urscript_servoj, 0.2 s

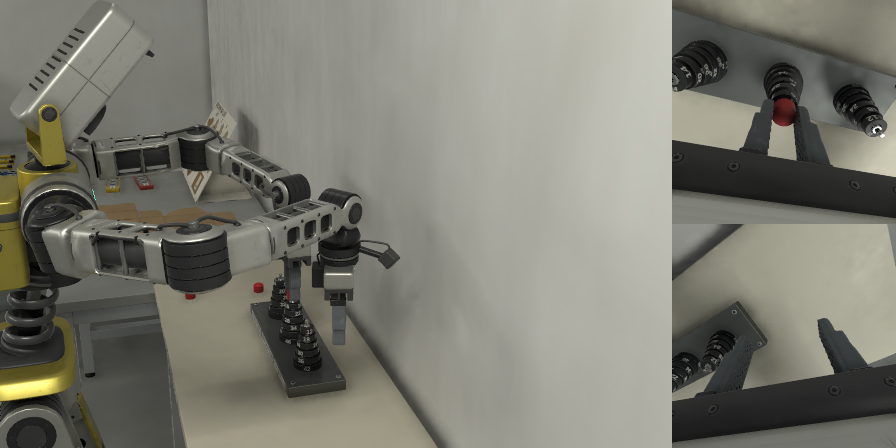R joints 103 58 -102 91 -83 89 -127, 475 -325 177, 0 0 -100, -35 -94 0, 70. L joints 94 1 -99 70 -83 83 -113, 473 -49 126, 0 -1 -100, -1 -100 1, 23. Torso joints 458. Base. Camera 51 -1527 813, 31 89 -33, 94 -33 0
servoj([1.7960, 1.0073, -1.7737, 1.5907, -1.4514, 1.5578, -2.2145]) # right
rq_move(94) # right
servoj([1.6366, 0.0250, -1.7315, 1.2205, -1.4467, 1.4402, -1.9728]) # left
rq_move(202) # left
set_torso([0.458])
set_base([0.000, 0.000, 0.0000])

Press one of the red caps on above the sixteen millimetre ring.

servoj([1.7932, 1.0033, -1.7744, 1.5820, -1.4505, 1.5566, -2.2192]) # right
servoj([1.6142, 0.0184, -1.7438, 1.2065, -1.4597, 1.4229, -1.9791]) # left
rq_move(225) # left
